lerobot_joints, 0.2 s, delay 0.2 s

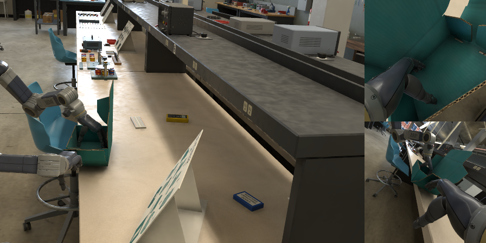R joints 92 40 -59 77 100 -102 -87, 375 -365 920, 20 43 -88, 37 80 48, 96, tips 15 -12 123, 24 106 124, 7 106 125, -10 40 66, -21 39 60. L joints -1 42 -54 85 14 -82 36, 496 -76 899, -4 2 -100, -93 36 4, 94, tips 15 8 124, 21 -101 126, 4 -101 125, -12 -101 121, -28 -99 105. Torso joints 607. Base. Camera 279 -1758 1623, 33 88 -33, 94 -33 7
{"right_j1.pos": 92.0, "right_j2.pos": 39.7, "right_j3.pos": -59.3, "right_j4.pos": 76.6, "right_j5.pos": 100.2, "right_j6.pos": -101.9, "right_j7.pos": -86.6, "right_grip.pos": 100, "right_thumb_x.pos": 15.0, "right_thumb_y.pos": -12.3, "right_thumb_z.pos": 122.8, "right_index_x.pos": 23.9, "right_index_y.pos": 105.5, "right_index_z.pos": 123.9, "right_middle_x.pos": 6.9, "right_middle_y.pos": 105.7, "right_middle_z.pos": 125.0, "right_ring_x.pos": -9.8, "right_ring_y.pos": 39.8, "right_ring_z.pos": 66.5, "right_little_x.pos": -21.3, "right_little_y.pos": 39.4, "right_little_z.pos": 59.5, "left_j1.pos": -1.4, "left_j2.pos": 42.3, "left_j3.pos": -53.8, "left_j4.pos": 84.6, "left_j5.pos": 14.0, "left_j6.pos": -81.5, "left_j7.pos": 36.5, "left_grip.pos": 98, "left_thumb_x.pos": 14.8, "left_thumb_y.pos": 7.6, "left_thumb_z.pos": 124.2, "left_index_x.pos": 20.9, "left_index_y.pos": -100.9, "left_index_z.pos": 125.5, "left_middle_x.pos": 3.9, "left_middle_y.pos": -101.4, "left_middle_z.pos": 124.9, "left_ring_x.pos": -12.4, "left_ring_y.pos": -101.2, "left_ring_z.pos": 121.3, "left_little_x.pos": -27.7, "left_little_y.pos": -98.6, "left_little_z.pos": 104.9, "t1.pos": 607.0, "forward.pos": 0.0, "left.pos": 0.0, "turn_left.pos": 0.0}

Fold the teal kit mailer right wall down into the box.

{"right_j1.pos": 78.5, "right_j2.pos": 50.0, "right_j3.pos": -61.9, "right_j4.pos": 81.3, "right_j5.pos": 99.0, "right_j6.pos": -96.0, "right_j7.pos": -75.9, "right_grip.pos": 100, "right_thumb_x.pos": 15.0, "right_thumb_y.pos": -12.1, "right_thumb_z.pos": 123.4, "right_index_x.pos": 24.0, "right_index_y.pos": 105.6, "right_index_z.pos": 123.6, "right_middle_x.pos": 6.0, "right_middle_y.pos": 106.7, "right_middle_z.pos": 125.0, "right_ring_x.pos": -9.7, "right_ring_y.pos": 40.2, "right_ring_z.pos": 66.1, "right_little_x.pos": -21.1, "right_little_y.pos": 39.4, "right_little_z.pos": 59.5, "left_j1.pos": -2.0, "left_j2.pos": 42.7, "left_j3.pos": -53.3, "left_j4.pos": 81.8, "left_j5.pos": 16.5, "left_j6.pos": -82.0, "left_j7.pos": 35.5, "left_grip.pos": 100, "left_thumb_x.pos": 15.3, "left_thumb_y.pos": 8.2, "left_thumb_z.pos": 124.4, "left_index_x.pos": 20.9, "left_index_y.pos": -100.9, "left_index_z.pos": 125.5, "left_middle_x.pos": 4.9, "left_middle_y.pos": -104.5, "left_middle_z.pos": 127.3, "left_ring_x.pos": -12.4, "left_ring_y.pos": -101.3, "left_ring_z.pos": 121.3, "left_little_x.pos": -27.7, "left_little_y.pos": -98.6, "left_little_z.pos": 104.9, "t1.pos": 606.2, "forward.pos": 0.2, "left.pos": 0.1, "turn_left.pos": 0.0}
